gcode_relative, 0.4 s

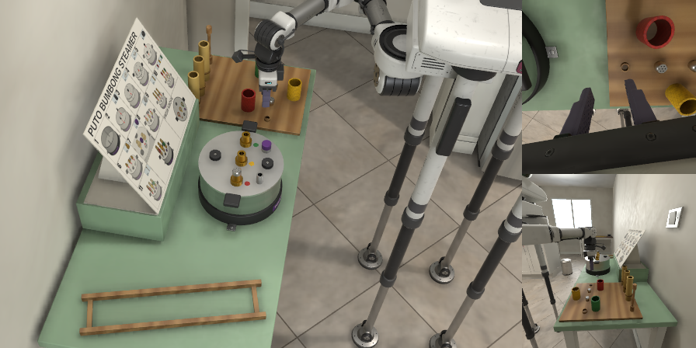R 577 -66 137, 0 1 -100, 19 -98 -1, 41. Base. Camera 437 1314 1481, 6 -63 -77, -99 -16 5

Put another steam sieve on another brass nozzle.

G91 G1 X-6.6 Y-76.5 Z-39.4 A0.2 B-0.5 C0.0 S40.9
